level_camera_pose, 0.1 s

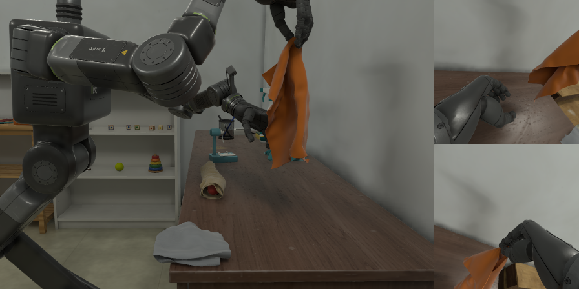R 168 -79 769, 26 97 -5, 95 -26 -17, 0, tips 15 43 124, 25 50 126, 4 48 126, -13 47 121, -28 49 109. L 118 152 916, -1 61 -79, -100 -5 -2, 34, tips 15 -22 125, 21 -72 126, 4 -71 126, -13 -72 122, -27 -74 109. Base. Camera 1108, 0 18 98, 100 -1 0
R542480442526597495595474483000t500500500i500500500m500500500r500500500l500500500 L529538479499561421400495498034t500500500i500500500m500500500r500500500l500500500 B500500500

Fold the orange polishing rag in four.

R542480442525597493593474474000t502519492i495486494m500494497 L530538478502560420400495495034
